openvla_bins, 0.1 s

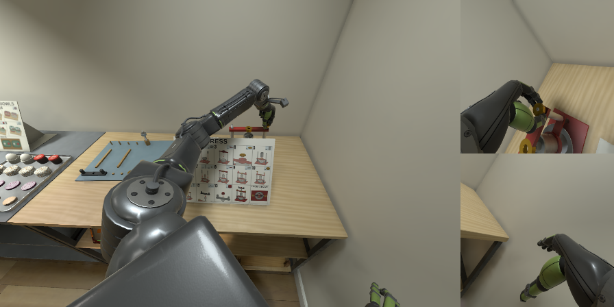R 354 404 408, 46 35 82, 64 -77 -3, 96, tips 15 -12 123, 21 106 124, 4 106 125, -13 107 122, -28 104 102. L 178 -140 756, 0 73 68, -59 55 -59, 20, tips 18 -31 124, 23 -66 125, 6 -66 125, -10 -40 62, -21 -40 56. Base. Head 51 43. Camera 645, 0 -74 -68

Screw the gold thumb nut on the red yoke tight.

128 128 128 128 128 128 255 128 128 128 128 128 128 128 128 128 128 128 128 128 128 128 128 128 128 128 154 151 14 129 132 129 129 126 128 128 125 129 128 128 129 128 128 128 128 128 128 128 128
